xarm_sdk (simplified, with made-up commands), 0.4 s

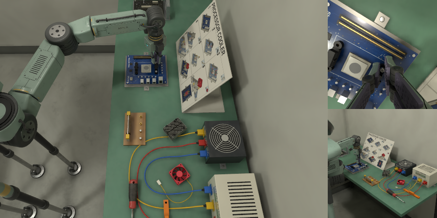R 691 429 845, 0 0 -100, 87 50 0, 8. Camera 668 -338 1745, 5 48 -87, 100 -4 3
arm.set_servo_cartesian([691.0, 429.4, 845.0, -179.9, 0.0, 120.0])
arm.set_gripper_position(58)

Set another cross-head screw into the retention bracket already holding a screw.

arm.set_servo_cartesian([691.0, 429.4, 845.0, -179.9, -0.1, 120.0])
arm.set_gripper_position(109)
